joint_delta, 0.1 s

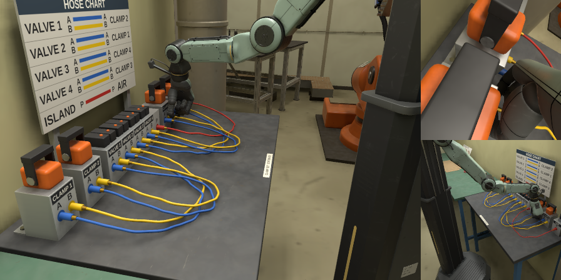R joints -37 32 53 -12 -78 83, 583 373 42, -25 34 -91, 69 -60 -42, 0, tips 20 43 128, 24 68 131, 8 54 75, -14 52 67. Torso joints 830. Base. Camera -587 653 462, 86 -32 -39, -35 -94 0

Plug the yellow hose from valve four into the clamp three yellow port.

R491553412498486583500t504522487i505478485m500500500r500500500 B500500500
